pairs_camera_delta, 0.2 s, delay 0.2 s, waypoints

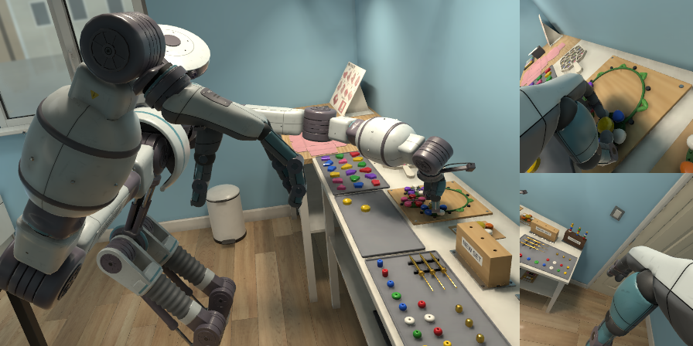R -21 29 598, 14 92 37, 98 -7 -19, 119, tips 21 -14 152, 30 130 154, 6 130 155. L 556 109 1328, 13 92 38, -25 40 -88, 14, tips 25 -34 133, 26 -83 135, 9 -54 92. Camera 1546, -13 -92 -37

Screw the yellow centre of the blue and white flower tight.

R: position x=+0 y=+0 z=+0 rotation rx=+0.0 ry=-0.1 rz=-0.1 thumb thumb_x=+0 thumb_y=+0 thumb_z=+0 index index_x=+0 index_y=+0 index_z=+0 middle middle_x=+0 middle_y=+0 middle_z=+0 | L: position x=-2 y=+1 z=+3 rotation rx=+0.1 ry=+0.6 rz=+0.0 grip=-6 thumb thumb_x=+0 thumb_y=-4 thumb_z=+1 index index_x=+0 index_y=+1 index_z=+1 middle middle_x=+0 middle_y=+0 middle_z=+1
